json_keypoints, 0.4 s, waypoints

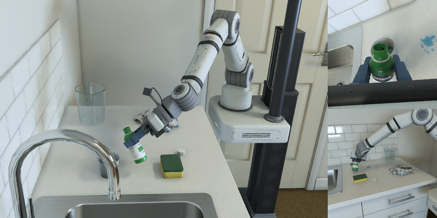R 564 568 110, 78 18 -60, -1 -95 -30, 40. Camera 555 1566 681, -9 -91 -42, -100 8 4
{"arm": {"points": [470.9, 547.3, 181.9, 564.8, 596.9, 118.5, 563.9, 539.9, 100.7]}}

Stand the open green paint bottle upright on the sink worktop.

{"arm": {"points": [427.3, 511.7, 151.2, 536.0, 553.3, 111.4, 541.1, 500.3, 106.1]}}
